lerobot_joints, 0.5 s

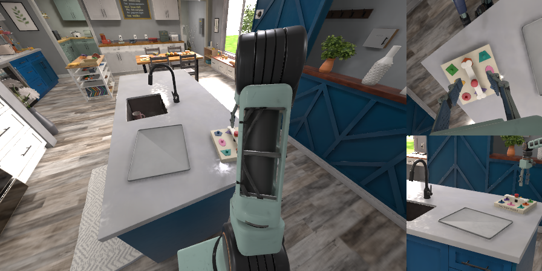R joints 11 25 -20 84 9 72 160, 500 -228 219, 1 0 -100, 21 98 0, 70. Torso joints 404. Base. Head -16 41. Camera 1 112 629, 73 -20 -65, -27 -96 0
{"j1.pos": 11.5, "j2.pos": 24.8, "j3.pos": -20.0, "j4.pos": 84.4, "j5.pos": 8.8, "j6.pos": 71.9, "j7.pos": 159.8, "grip.pos": 51, "t1.pos": 404.4, "forward.pos": 0.0, "left.pos": 0.0, "turn_left.pos": 0.0, "pan.pos": -15.7, "tilt.pos": 40.8}

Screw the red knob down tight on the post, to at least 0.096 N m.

{"done": true}
